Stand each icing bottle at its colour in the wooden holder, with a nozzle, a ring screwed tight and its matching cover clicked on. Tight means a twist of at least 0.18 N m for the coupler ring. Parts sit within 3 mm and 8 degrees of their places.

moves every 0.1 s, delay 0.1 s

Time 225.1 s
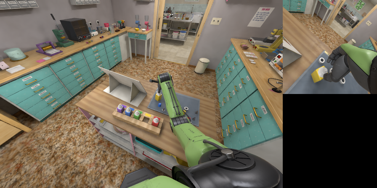C546 R539637395500600500529500596037t515521625i524572626m506572625r490540566e549614304 E483546

hold
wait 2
R501500500
hold
hold
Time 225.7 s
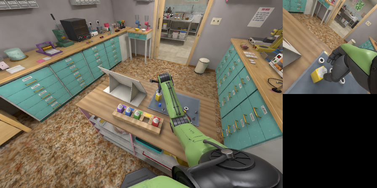C546 R540637395500600500529500596037t515521625i524572626m506572625r490540566e549614304 E483546

hold
R499507502500499500500
R499514504
R500516503500499500500
R500514501500499500500
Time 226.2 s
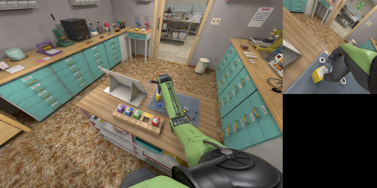C546 R540640396500600500528500596037t515521625i524572626m506572625r490540566e549614304 E483546

R500512500
R500510500
R500505500
hold
